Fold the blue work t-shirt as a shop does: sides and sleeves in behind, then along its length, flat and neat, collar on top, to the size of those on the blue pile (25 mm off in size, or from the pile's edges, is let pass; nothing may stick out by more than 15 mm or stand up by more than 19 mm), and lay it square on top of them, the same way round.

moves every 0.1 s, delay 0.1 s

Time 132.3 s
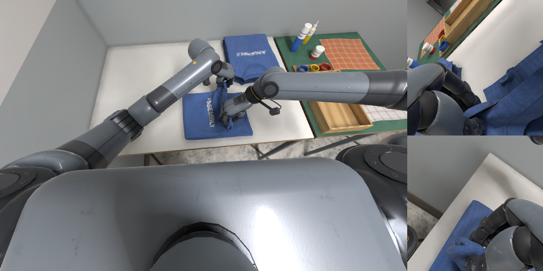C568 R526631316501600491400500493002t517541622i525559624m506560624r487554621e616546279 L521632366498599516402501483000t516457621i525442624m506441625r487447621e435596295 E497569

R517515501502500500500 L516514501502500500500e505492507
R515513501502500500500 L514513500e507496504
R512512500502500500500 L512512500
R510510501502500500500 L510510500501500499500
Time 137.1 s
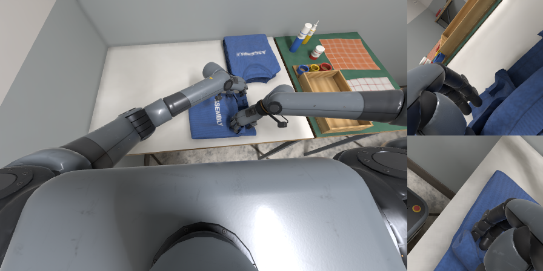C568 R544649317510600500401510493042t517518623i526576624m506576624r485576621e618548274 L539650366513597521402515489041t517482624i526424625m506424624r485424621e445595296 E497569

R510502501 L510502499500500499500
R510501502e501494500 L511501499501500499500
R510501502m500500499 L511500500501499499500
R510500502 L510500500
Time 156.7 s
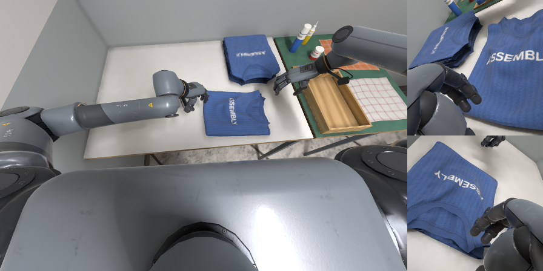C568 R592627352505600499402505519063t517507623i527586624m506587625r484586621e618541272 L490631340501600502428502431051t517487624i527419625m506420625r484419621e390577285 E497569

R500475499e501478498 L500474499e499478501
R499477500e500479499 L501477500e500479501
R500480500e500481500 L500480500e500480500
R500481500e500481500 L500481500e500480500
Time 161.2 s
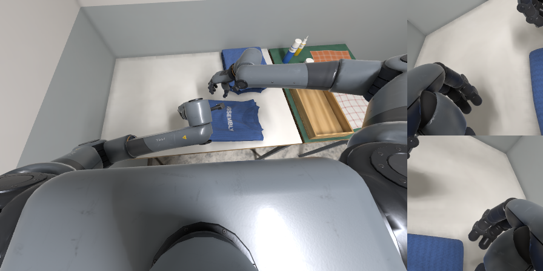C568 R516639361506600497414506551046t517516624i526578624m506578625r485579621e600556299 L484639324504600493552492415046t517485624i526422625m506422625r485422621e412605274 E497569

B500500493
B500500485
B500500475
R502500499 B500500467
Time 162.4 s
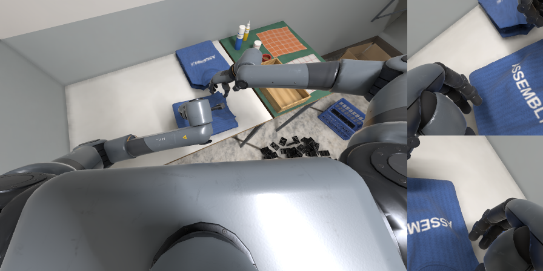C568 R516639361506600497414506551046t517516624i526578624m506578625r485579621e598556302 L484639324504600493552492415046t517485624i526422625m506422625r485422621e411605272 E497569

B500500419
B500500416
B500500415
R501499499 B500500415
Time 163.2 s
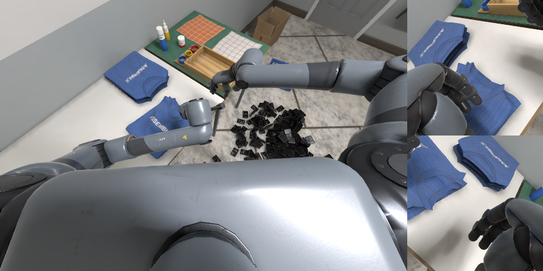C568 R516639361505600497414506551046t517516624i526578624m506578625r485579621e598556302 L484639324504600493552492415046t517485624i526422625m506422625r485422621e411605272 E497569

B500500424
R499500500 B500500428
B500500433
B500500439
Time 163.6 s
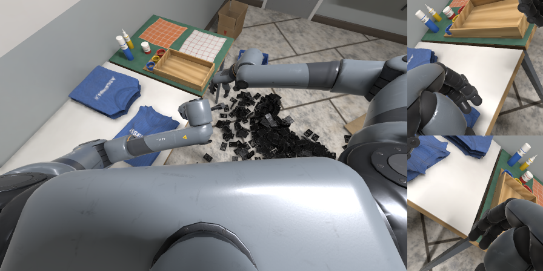C568 R516639361505600497414506551046t517516624i526578624m506578625r485579621e598556301 L484639324504600493552492415046t517485624i526422625m506422625r485422621e411605272 E497569

B500500445
B500500452
R499500500 B500500458
B500500466
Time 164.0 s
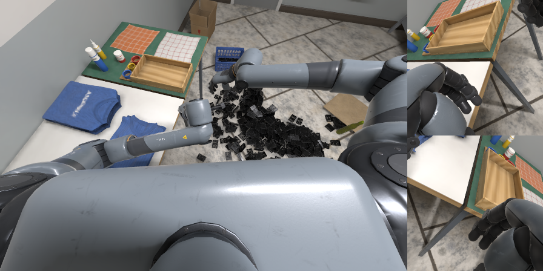C568 R516639361505600497414506551046t517516624i526578624m506578625r485579621e599556301 L484639324504600493552492415046t517485624i526422625m506422625r485422621e411605273 E497569

B500500474
B500500482
R498500500 B500500489
L498500500
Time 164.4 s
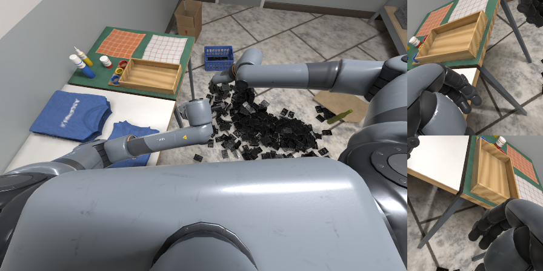C568 R516639361505600497414506551046t517516624i526578624m506578625r485579621e600556299 L484639324504600493552492415046t517485624i526422625m506422625r485422621e412605274 E497569

hold
hold
hold
hold
hold
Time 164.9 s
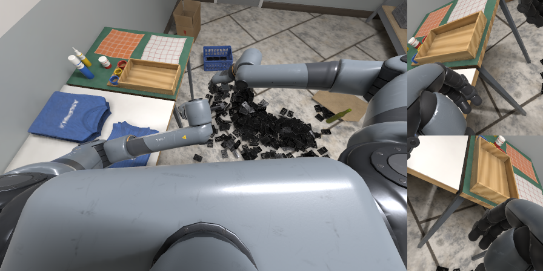C568 R516639361506600497414506551046t517516624i526578624m506578625r485579621e600556299 L484639324504600493552492415046t517485624i526422625m506422625r485422621e412605274 E497569

B493500500
B480500500
B469500499
B468500499
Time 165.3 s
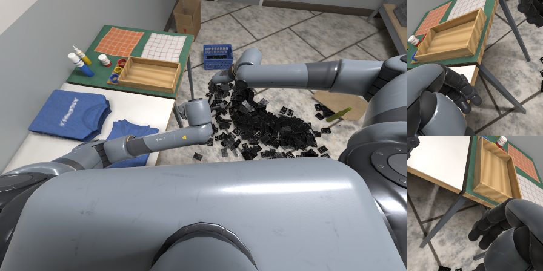C569 R516640360506600496414507551046t517516624i526578624m506578625r485579621e600556299 L484640324504600493552492415046t517485624i526422625m506422625r485422621e412605274 E497569

B479500499
B493500502
B500500508
B502500516
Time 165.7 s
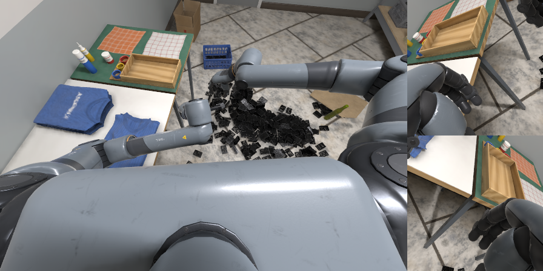C568 R516638362505600498414506551046t517516624i526578624m506578625r485579621e600556301 L484639325504600494552493415046t517485624i526422625m506422625r485422621e412605277 E497569

B501500525
R498497495 B500500532
B499500539
R499499499 B500500545
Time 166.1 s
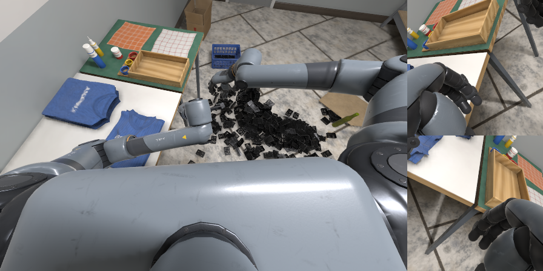C568 R516639361505600497414506551046t517516624i526578624m506578625r485579621e601556298 L484639325504600494552493415046t517485624i526422625m506422625r485422621e413605276 E497569

L499501503 B500500552
B500500557
R499500500 L499500500 B500500563
B500500568
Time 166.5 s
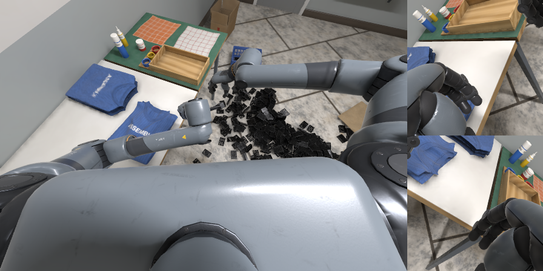C569 R515639361505600496414506551046t517516624i526578624m506578625r485579621e601556296 L483639324504600493552492415046t517485624i526422625m506422625r485422621e413605275 E497569

B500500572
B500500576
R500501501 B500500580
B500500582
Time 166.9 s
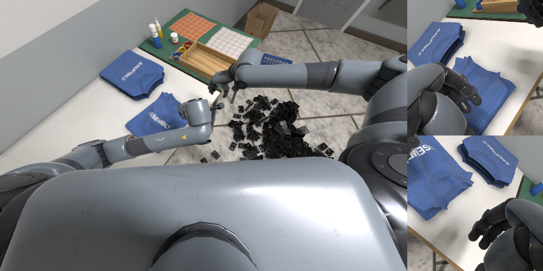C568 R515639361506600497414506551046t517516624i526578624m506578625r485579621e602556296 L484639324504600493552492415046t517485624i526422625m506422625r485422621e413605277 E497569

L499500499 B500500584
R499499499 B500500585
B500500586
B500500585
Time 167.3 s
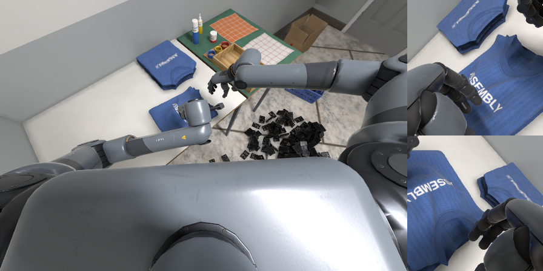C568 R515639361506600497414506551046t517516624i526578624m506578625r485579621e602557296 L483639324504600493552492415046t517485624i526422625m506422625r485422621e414605277 E497569

B500500584
B500500582
B500500580
B500500575
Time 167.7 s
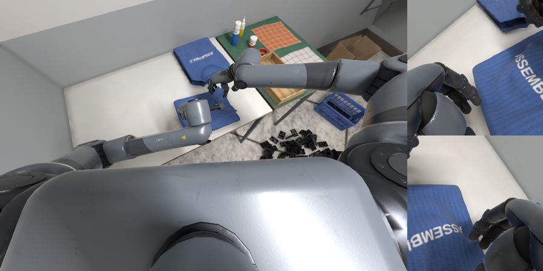C568 R515639361506600497414506551046t517516624i526578624m506578625r485579621e602557296 L483639324504600493552492415046t517485624i526422625m506422625r485422621e413605276 E497569

B500500571
B500500567
B500500563
B500500556
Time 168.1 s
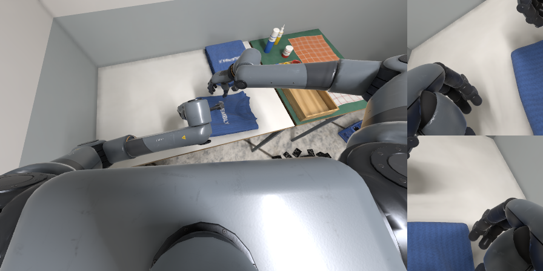C568 R515639361506600497414507551046t517516624i526578624m506578625r485579621e602557297 L483639324504600493552492415046t517485624i526422625m506422625r485422621e413605276 E497569

R501499500 B500500550
L501500500 B500500543
B500500536
R501500499 B500500529
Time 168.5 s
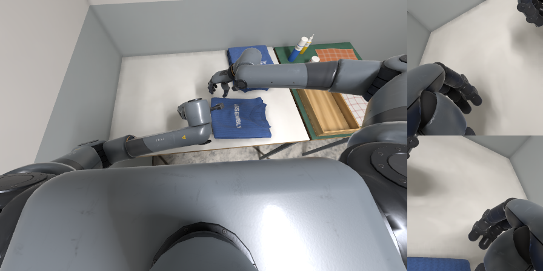C568 R516639361506600497414507551046t517516624i526578624m506578625r485579621e601556298 L484639324504600493552492415046t517485624i526422625m506422625r485422621e413605275 E497569

B500500522
B500500514
R501500500 L501500500
hold
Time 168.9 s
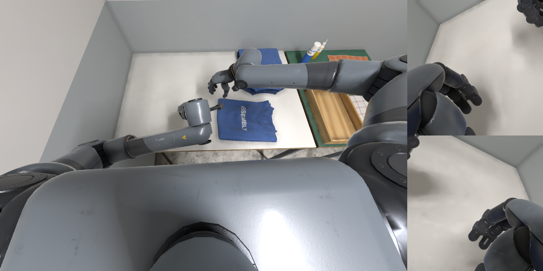C568 R516639361506600497414507551046t517516624i526578624m506578625r485579621e600556299 L484639324504600493552492415046t517485624i526422625m506422625r485422621e412605274 E497569

hold
hold
hold
hold
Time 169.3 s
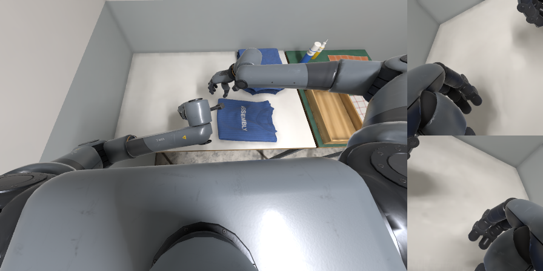C568 R516639361506600497414506551046t517516624i526578624m506578625r485579621e600556299 L484639324504600493552492415046t517485624i526422625m506422625r485422621e412605274 E497569

R500501500 L500501500
R500506500e500506500 L500506500e500506500
R500513500e500513500 L500513500e500514500
R500520500e500520500 L500520500e500520500
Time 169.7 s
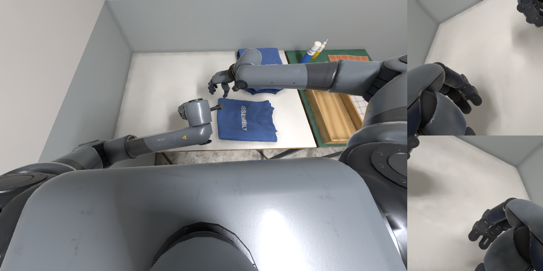C568 R516639361506600497414506551046t517516624i526578624m506578625r485579621e600556299 L484639325504600493552492415046t517485624i526422625m506422625r485422621e412604274 E497569

R500525500e500523500 L500525500e500522499
R500527500e499525500 L500526500e500522499
R500523500e500522500 L500523500e500521499
R500520500e500521500 L500521500e500520499
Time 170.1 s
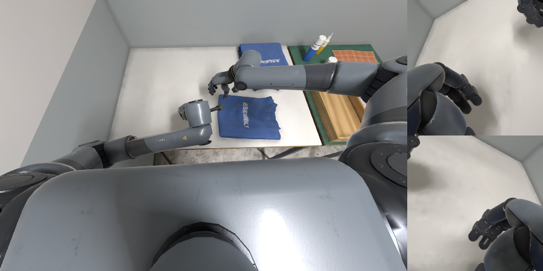C568 R516641361506600497414507551046t517516624i526578624m506578625r485579621e600556299 L484641324504600493552492415046t517485624i526422625m506422625r485422621e412604274 E497569

R500519500e500520500 L500520499e500520500
R500520500e500520500 L500520499e500521500
R500519500e500520500 L500520500e500521500
R500519500e500520500 L500519500e500520501
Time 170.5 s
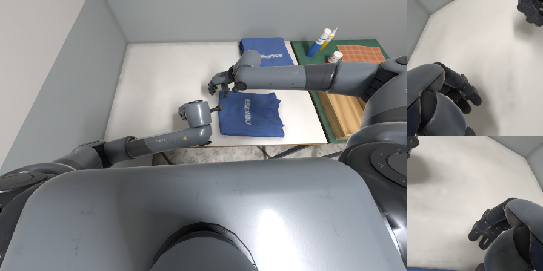C568 R516641361506600497414506551046t517516624i526578624m506578625r485579621e600556299 L484641324504600493552492415046t517485624i526422625m506422625r485422621e412604274 E497569

R500517500e501519500 L500516500e500520501
R500511500e501514500 L500511500e500517502
R500504500
hold
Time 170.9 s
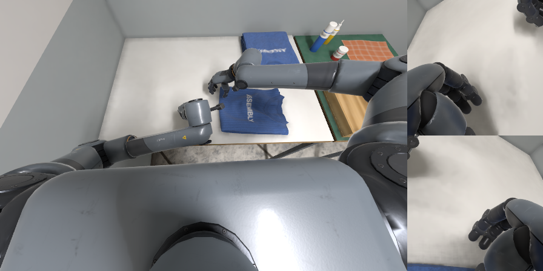C568 R516639361506600497414506551046t517516624i526578624m506578625r485579621e600556299 L484639324504600493552492415046t517485624i526422625m506422625r485422621e412605274 E497569

hold
hold
hold
R502501501500498500500t500501500m500499500r500499500 L505501500501501500500t500499500i500501500m500501500r500501500
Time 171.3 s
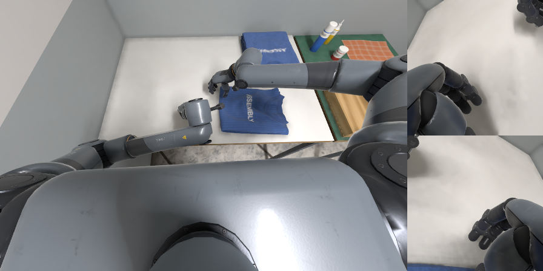C568 R516639361506600497414506551046t517516624i526578624m506578625r485579621e600556299 L484639324504600493552492415046t517485624i526422625m506422625r485422621e412605275 E497569

R504500502500497501500t500502500i500498500m500498500r500498500 L511500500501502501500t500497500i500503500m500502500r500503500
R505500503500496501500t500504500 L515500499501503501500t500496499
R506500504501495501500t500502500m500498500r500498500 L517500499502503501500t500498500i500503500m500502500
R507501504501494501500t500503500i500499500r500498500 L520500499502504501500t500496499i500503499r500502500
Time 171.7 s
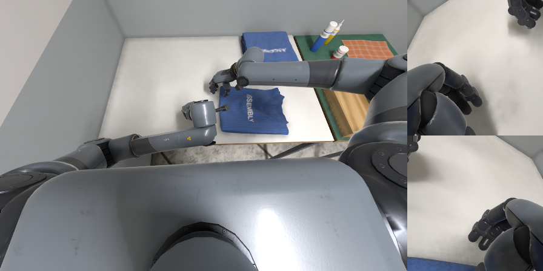C568 R517639362505600497412505547042t517518624i526577624m506576625r485577621e600555299 L489639324503600495549494413041t517482624i526424625m506424625r485424621e415605276 E497569

R507500505500494501500t500508499i500495500m500497500r500497500 L521500499502504501500t500491499i500506499m500503499r500504500
R508500505500494501500t499500500i500499500m500499500r500497500 L523500499502505501500t499500500i500501500m500501500
R508501505500493502500t500506499i500496500m500497499r500496500 L524501499503505501500t500494499i500504499m500503499r500504500
R509502505500493502500t500499500i500499500m500498500r500498500 L525501499503505500500t500501500i500501500m500501500e516498510
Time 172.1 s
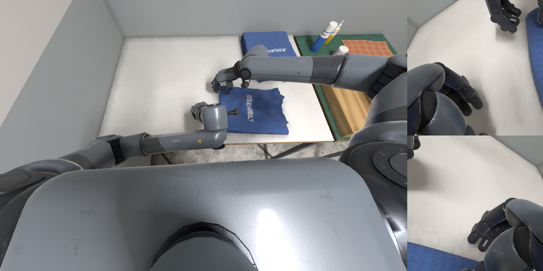C568 R521639364503600499408503538036t517522623i526574624m506574625r485574621e600554299 L498639324500600498543498410034t517477623i526428624m506426624r485428621e422606279 E497569

R509501505500492502500t500504500i500498500r500497500 L526501498503505500500t500497500i500504500m500504500r500504500
R508501506501492501500t501511498i500494499m500497499 L525501498503505501500m500504501
R508502505501493501500t500502500i500496500m500496500r500497500 L526501498502505501500t500498501i500503501r500503500
R508502505500493502500t500503500m500498500 L526501498501505501500t501500500i500500501m500501500r500502500
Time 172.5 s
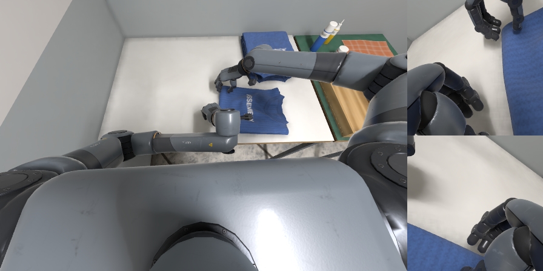C568 R524640366501600500404501527025t517529622i526570624m506571624r485571621e600556299 L509640323499600502537503407028t517475623i525432624m506430625r486432621e430606283 E497569

R508502505500493502500t499497502 L526501498500505500500t501492499i500505499m500502499r500502500
R507503505500493501500t500499500r500498500 L526503499500505499500t500499500i500503500m500503500r500502500e518497506
R507504504500493500500t501507498i500495499m500497499r500497500e496503503 L523504498499504499500t500498500i500504499m500501500r500502500e516497505
R506505504500494500500t500501500i500497500m500496500e495503504 L518504499499504499500t500491498i499507499m500503500
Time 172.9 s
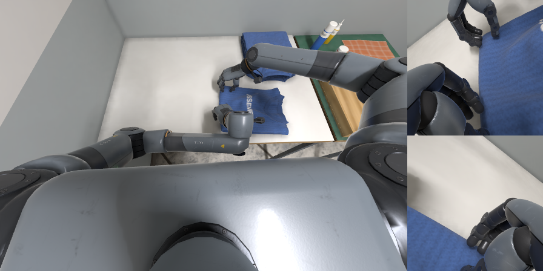C568 R527641368498600500401498517025t517527623i525568624m506569624r486568621e599558299 L520641323499600503530503405021t517471623i525435625m506433624r486434621e438605285 E497569

R505506504500495500500t500506499m500499500r500496500 L513505499t499500500i500501500m500501500r500502500
R504507503500496500500t499497502i500501501m500500501r500498500 L508508499500502500500t500495499i500503499m500503499r500505500
R503506503500496500500t500501500i500499500m500499500r500496500 L505509500t501492498i500505499m500504499r501506500
R502504502t501507498i500494499m500496499r500496500 L503507500t501491498
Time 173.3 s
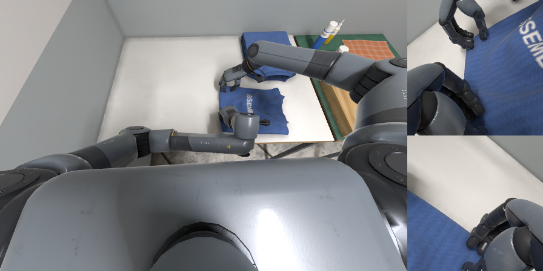C568 R530643370498600500400498510020t517531623i525566625m506567625r486565621e597560301 L525644322499600502526502404014t517468622i525439624m506435624r486438621e443604286 E497569

Rt502515495i499490497m500494498r500496500 Lt500495499i500503500
Rt501511497i499493498m500496499r500497500 Lt500501500r500502500
Rt500503499i500498499 Lt500504501i500499500r500502500
Rt499487503i501507502m500502501r500504500 Lt500504502i500499501m500500501r500502500
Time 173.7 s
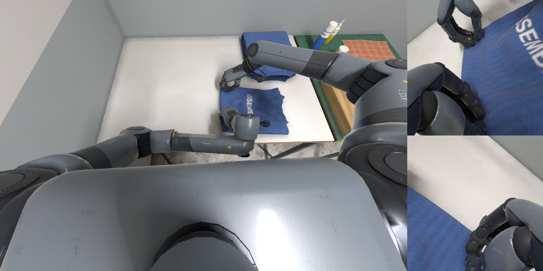C568 R530644370498600500400498508001t518542620i525557622m506562623r486560621e596561301 L526645322499600502526502404005t518462621i524443623m506438623r486442621e444604285 E497569

Lt499505502i500498501
R500501500t499490503m500502501 L500501500r500501500
R500503500 L500503500m500501500r500502500
R500505500 L500505500
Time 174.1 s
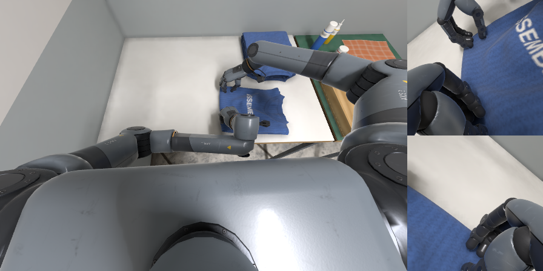C568 R530644370498600500400498508018t517530623i525564624m506564624r486564621e596561301 L526645322499600502526502404010t517466623i525441624m506437624r487443621e444604285 E497569

R500505500 L500505500
R501506499 L499505500
R501506499m500501501 L499506500
R500506500t500499500 L500505500
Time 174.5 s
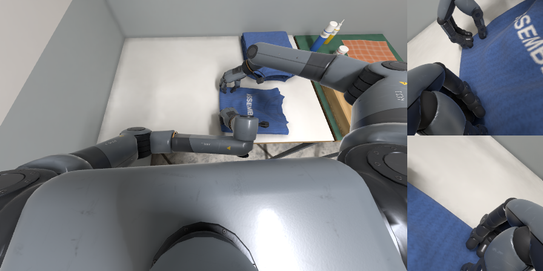C568 R530646371498600500400498508017t517530623i525564624m506563624r486565621e596562302 L526647323499600502526502404010t517466623i525441624m506438624r487445621e444605285 E497569

Ri500500501m500502501 L500504500
hold
Rt500499500i500501501
hold
Ri500502500m500503501
R500505500m500503502 L498504501
R497505500t500499501m500504502 L496504501
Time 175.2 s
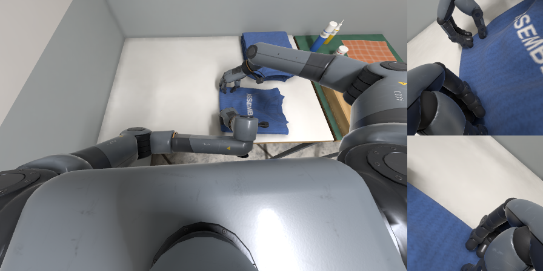C568 R530646371498600500400498508018t517529623i525563625m506563624r486565621e596563302 L526647323500600502526502404010t517466623i525441624m506438624r487445621e444605285 E497569

R494505500 L493504501
R492505500i500502501 L491504501
R490505500i500503501 L489504502
R489505500m500505502 L488504502
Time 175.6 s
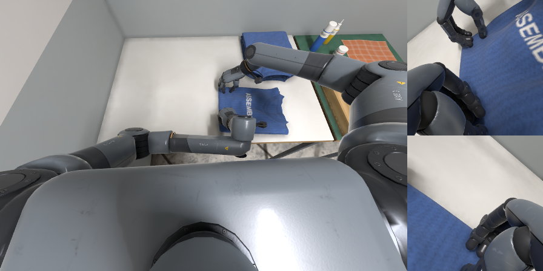C568 R528646371498600500400498509018t517528624i525563624m506563624r486565621e595563303 L524647323500600502526502403010t517466623i525442624m506438624r487445621e441605285 E497569

R488505501 L488504502
R488505501 L487504502e488498500
R490505503500501500500 L485504504499501500500e485497502
R492505505500504500500m500505502 L483504507499504500500
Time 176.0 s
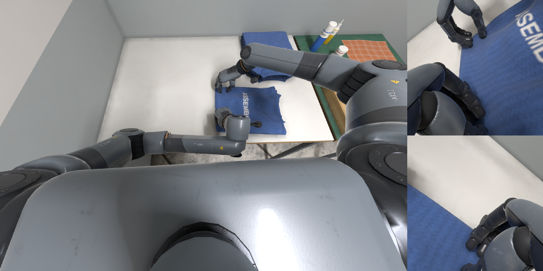C568 R523646371498600500400498509019t517529624i525564625m506564624r486565621e592563304 L520647323500600502526502403010t517467623i525442624m506439624r487445621e437605285 E497569

R494505507500506500500 L482504510500506501500
R494506509500507500500t500500499i500503500 L482504512500507501500
R496506510500507500500 L482504512499507500500
R496505510499508500500e495498504 L482504513499507500500
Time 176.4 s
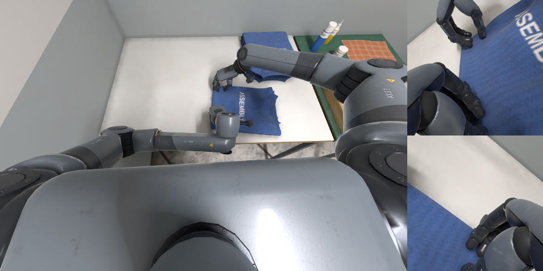C568 R521646374498600501401498516018t517530624i525564625m506564625r486565621e591563305 L513647327500600502518502402010t517467623i524442624m506439624r487445621e429603286 E497569

R496505510499508500500e495497504 L482505513500507501500
R496505510500507500500 L483504513500507501500
R497505509500506500500 L483504513499507500500
R497505509500506499500t499498501 L484505513499506500500
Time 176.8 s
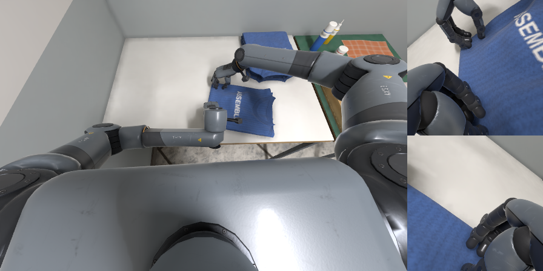C568 R519646378498600501404498527019t517530623i525565624m506565625r486565621e589562307 L507647331500600502508502400010t517467623i524442624m506439624r487445621e420600287 E497569

R497505509500507499500 L485505513500506501500
R498505509500506500500i500501501 L486505513500506501500
R499506509500505500500 L487505512500505500500e486490502
R499506508499505500500 L489504511499504500500
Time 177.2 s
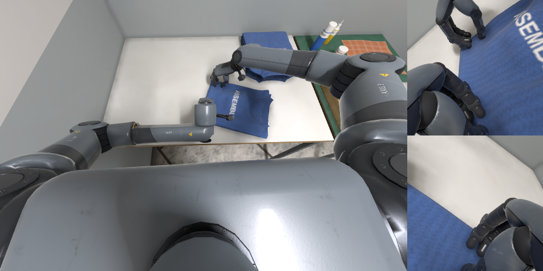C568 R518646381498600501406498535019t517530623i525565625m506565625r486565621e588562308 L501647336500600502499502400010t517467623i524442624m506439624r487445621e413597287 E497569

R499506506499505499500i500501500m500503501 L490505510499504501500
R499506506500504499500t500498501 L491505509500504501500
Ri500501500 L493505507
hold
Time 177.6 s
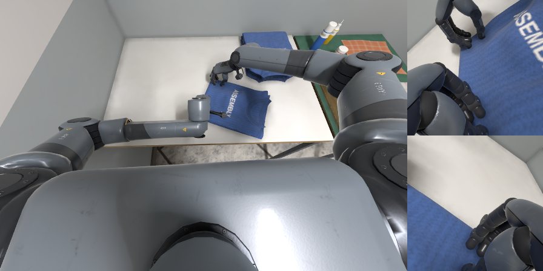C568 R517646384498600501409498541019t516529624i525564625m506565624r486565621e586562309 L498647340500600502492502400010t517467623i524442624m506439624r487445621e409593288 E497569

L497505503499500500500
R501506502t500498500 L498505502
hold
hold
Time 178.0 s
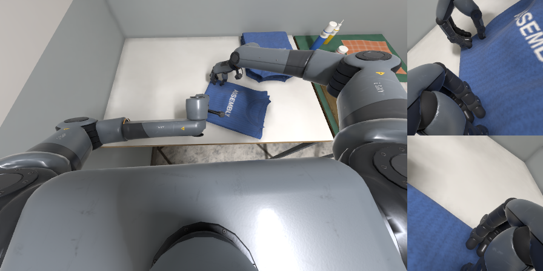C568 R517646384498600501409498542019t517529624i525564625m506565624r486565621e586562309 L497647341501600502492502400010t517467623i524442624m506439624r487445621e408593288 E497569

R501506502499502500500 L496505504500501500500
R500506504499503500500 L494505507500502500500
R500505506500503500500m500503502 L492505509500503501500
R500505506500503500500 L491505510499504501500
